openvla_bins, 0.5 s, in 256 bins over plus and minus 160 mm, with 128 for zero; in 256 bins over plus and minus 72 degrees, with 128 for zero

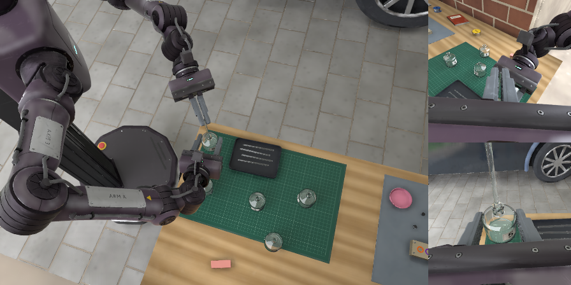R -13 -6 951, 23 -68 70, 97 16 -17, 49. L -25 -57 844, 34 94 -5, -94 34 -6, 4. Camera 971, -9 -41 -91

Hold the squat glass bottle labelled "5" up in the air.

128 128 128 128 128 128 91 129 131 134 128 128 128 0
